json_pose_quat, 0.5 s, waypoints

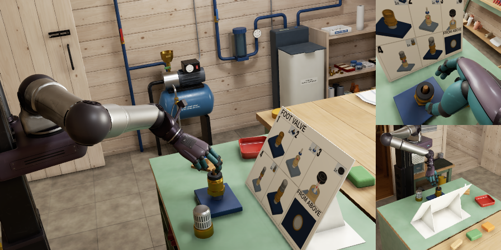R 463 -159 156, 36 18 -92, 44 -90 0, 62, tips 15 8 124, 23 85 125, 6 86 125, -10 41 66, -22 40 59. Camera -14 -1262 805, 33 86 -39, 91 -40 -12
{"arm": {"position": [0.463, -0.159, 0.156], "rotation": [0.048, -0.954, -0.221, -0.197], "gripper": 0.062, "thumb": [0.015, 0.008, 0.124], "index": [0.023, 0.085, 0.125], "middle": [0.006, 0.086, 0.125], "ring": [-0.010, 0.041, 0.066], "little": [-0.022, 0.040, 0.059]}}

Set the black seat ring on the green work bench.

{"arm": {"position": [0.479, -0.138, 0.156], "rotation": [0.054, -0.948, -0.213, -0.228], "little": [-0.021, 0.039, 0.060]}}
